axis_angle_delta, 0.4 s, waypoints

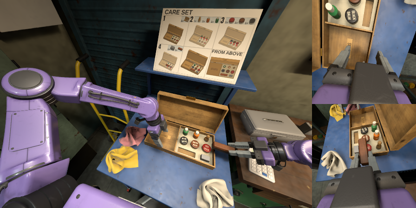R 417 -257 937, 8 82 -57, 100 -9 1, 27. L 399 63 918, -3 -34 -94, -100 9 0, 80. Base. Camera 129 22 1414, 70 20 -69, 27 -96 0

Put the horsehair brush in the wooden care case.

right position: -3.0 11.9 -2.4; rotation: 0.13 0.36 0.93 0.3; gripper: 0.0
left position: 0.0 0.0 0.0
base: 0.0 0.0 0.0
